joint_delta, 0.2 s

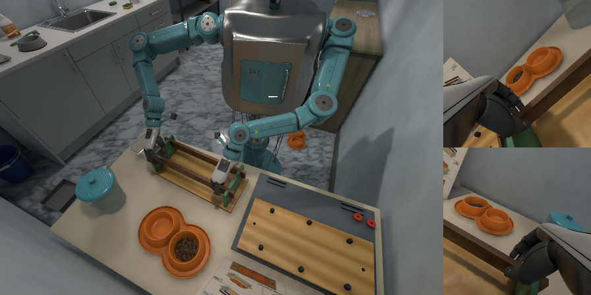R joints 46 77 -69 109 35 -33 80, 476 -368 116, 11 30 -95, 96 -28 3, 16, tips 15 31 125, 21 62 126, 4 62 125. L joints 70 -3 -85 64 31 -63 62, 554 -98 114, 2 -1 -100, -96 28 -2, 16, tips 15 -31 125, 22 -62 126, 4 -62 125. Torso joints 337. Base. Camera 924 13 787, -63 -17 -76, -22 97 -3

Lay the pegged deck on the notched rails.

R534530510538561470464506t500497500i500503500m500503500 L544512497542540465508507t500503500i500497500m500496500 B500500500
